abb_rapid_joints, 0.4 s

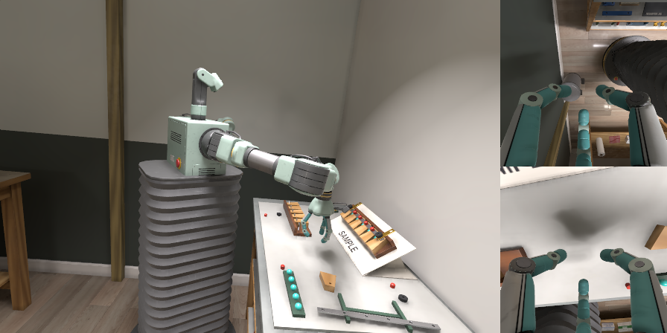R joints 76 80 -88 118 -127 97 -12, 371 -421 94, 1 0 -100, -93 -37 -1, 59, tips 0 -38 146, 32 19 147, -32 19 146. L joints 103 78 -97 126 -122 114 -80, 354 384 198, 0 0 -100, 0 -100 0, 44, tips 0 30 147, 25 -15 146, -26 -15 147. Torso joints 434. Base. Camera -385 -1098 547, 52 83 -21, 86 -51 9
T_ROB_R: MoveAbsJ [76.1,79.6,-87.5,118.2,-127.4,96.8,-11.7], vmax, fine, tool0;
T_ROB_R: g_MoveTo 58.7;
T_ROB_R: Set_thumb [0.0,-37.5,146.2];
T_ROB_R: Set_index [32.0,18.7,146.8];
T_ROB_R: Set_middle [-32.5,18.6,146.4];
T_ROB_L: MoveAbsJ [102.9,78.5,-97.0,125.9,-122.1,113.8,-80.1], vmax, fine, tool0;
T_ROB_L: g_MoveTo 43.6;
T_ROB_L: Set_thumb [0.0,30.0,146.7];
T_ROB_L: Set_index [25.4,-15.1,146.1];
T_ROB_L: Set_middle [-25.9,-14.9,146.5];
Set_torso [433.7];
Set_base [0.0,0.0,0.0];

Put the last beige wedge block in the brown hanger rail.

T_ROB_R: MoveAbsJ [73.2,95.5,-88.3,112.4,-120.8,89.5,-52.2], vmax, fine, tool0;
T_ROB_R: g_MoveTo 58.8;
T_ROB_R: Set_thumb [0.0,-37.5,146.1];
T_ROB_R: Set_index [32.3,19.4,146.7];
T_ROB_R: Set_middle [-32.4,18.5,146.5];
T_ROB_L: MoveAbsJ [102.9,78.3,-97.1,125.7,-122.2,113.8,-80.1], vmax, fine, tool0;
T_ROB_L: g_MoveTo 43.9;
T_ROB_L: Set_thumb [0.0,29.8,146.0];
T_ROB_L: Set_index [25.7,-15.3,146.1];
T_ROB_L: Set_middle [-26.1,-14.8,146.4];
Set_base [0.0,-0.1,0.0];
